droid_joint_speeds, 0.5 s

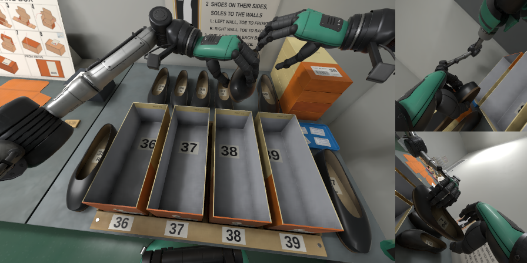R joints 48 78 -25 110 131 -42 -65, 549 -230 220, 51 39 -77, 23 79 56, 64, tips 15 5 124, 21 84 126, 4 84 125, -12 84 122, -28 95 107. L joints 82 15 -61 74 132 -70 -75, 481 -141 185, -17 -61 -77, 43 66 -62, 29, tips 17 -25 124, 22 -68 125, 4 -69 126, -13 -67 122, -28 -65 109. Torso joints 172. Base. Head -5 41. Camera 177 -8 406, 60 -6 -80, -8 -100 2

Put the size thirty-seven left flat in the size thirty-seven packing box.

[0.54, 1.10, -0.82, 0.42, 0.82, -0.14, -0.73, 0.34, 0.000, 0.002, 0.000, 0.000, 0.000, 0.000, 0.000, 0.000, 0.000, 0.000, 0.000, 0.000, 0.001, -0.011, 0.004, 0.26, 0.76, -0.08, 0.87, -0.16, -0.17, 0.74, 0.85, 0.000, 0.000, 0.000, 0.000, 0.000, 0.000, 0.000, 0.000, 0.000, 0.000, 0.000, 0.000, 0.000, 0.000, 0.000, 0.001, 0.000, 0.000, 0.000, 0.00, 0.00]
